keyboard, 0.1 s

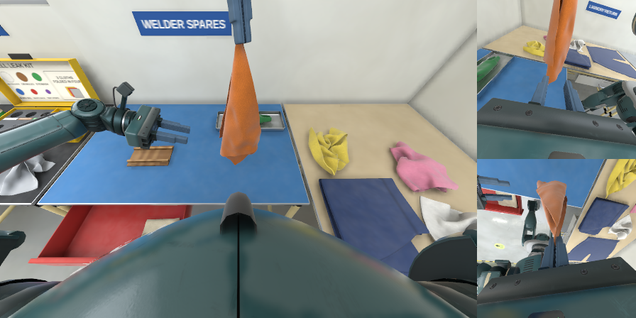R 6 78 326, 13 94 -30, 91 1 42, 2. L -148 297 321, 95 31 2, 2 1 -100, 30. Base. Head 0 52. Camera 1336, 0 78 62, 100 0 0

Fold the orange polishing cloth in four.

R> x2 L> d13 f1 w2 q1
